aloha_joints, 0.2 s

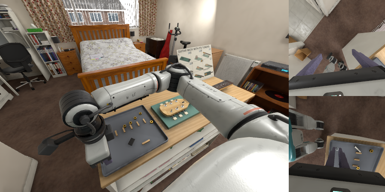R joints 87 17 -86 113 -91 94 11, 340 -13 61, 0 0 -100, 100 -8 0, 14. L joints 120 59 -103 99 -72 101 -92, 439 322 202, -1 0 -100, 74 -68 0, 128. Torso joints 367. Base. Camera 143 -46 468, 66 -42 -62, -54 -84 0
[2.103, 1.029, -1.792, 1.731, -1.261, 1.765, -1.611, 1.00, 1.517, 0.298, -1.492, 1.981, -1.596, 1.646, 0.193, 0.11, 0.367, 0.000, 0.000, 0.000]

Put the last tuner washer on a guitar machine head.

[2.103, 1.028, -1.792, 1.732, -1.261, 1.765, -1.609, 1.00, 1.556, 0.447, -1.434, 2.048, -1.522, 1.692, 0.116, 0.10, 0.367, 0.000, 0.000, 0.000]
